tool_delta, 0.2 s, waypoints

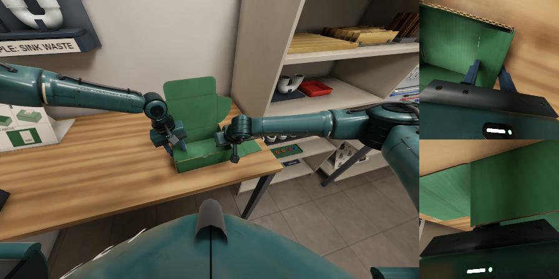R 59 441 423, -17 84 52, -95 -1 -30, 3. L -124 416 356, 15 99 5, -94 16 -31, 41. Base. Head 0 45. Camera 461, 0 71 71, 100 0 0

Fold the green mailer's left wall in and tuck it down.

R506502507499499500497 L500508509482500500493 B500500500
